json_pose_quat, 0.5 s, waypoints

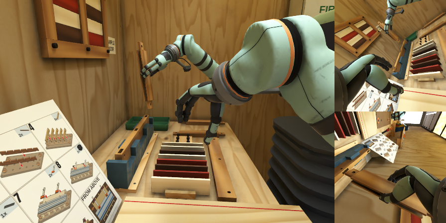R 596 -175 298, 76 -1 -65, 14 98 14, 35, tips 13 14 104, 17 63 105, 3 60 105. L 432 205 227, 22 -26 -94, -60 72 -34, 59, tips 12 -4 105, 17 -75 106, 4 -75 105. Base. Camera 451 593 353, 9 -97 -24, -100 -9 -1
{"right": {"position": [0.596, -0.175, 0.298], "rotation": [0.416, 0.092, 0.904, 0.037], "gripper": 0.035, "thumb": [0.013, 0.014, 0.104], "index": [0.017, 0.063, 0.105], "middle": [0.003, 0.060, 0.105]}, "left": {"position": [0.432, 0.205, 0.227], "rotation": [0.062, -0.336, 0.926, -0.161], "gripper": 0.059, "thumb": [0.012, -0.004, 0.105], "index": [0.017, -0.075, 0.106], "middle": [0.004, -0.075, 0.105]}, "base": [0.000, 0.000, 0.000]}

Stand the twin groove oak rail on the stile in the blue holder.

{"right": {"position": [0.620, -0.132, 0.262], "rotation": [0.485, -0.001, 0.874, 0.000], "gripper": 0.021, "thumb": [0.014, 0.034, 0.100], "index": [0.017, 0.047, 0.101], "middle": [0.003, 0.055, 0.104]}}
